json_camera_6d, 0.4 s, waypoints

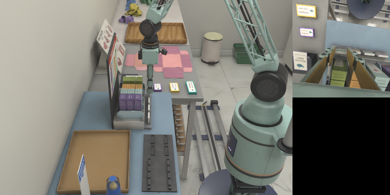R 20 -60 1552, 0 83 56, -1 56 -83, 47. Camera 914, 0 -83 -56
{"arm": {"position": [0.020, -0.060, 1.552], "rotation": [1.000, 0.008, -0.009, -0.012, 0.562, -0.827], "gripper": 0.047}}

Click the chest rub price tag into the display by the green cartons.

{"arm": {"position": [0.020, -0.051, 1.557], "rotation": [1.000, 0.008, -0.009, -0.012, 0.562, -0.827], "gripper": 0.039}}
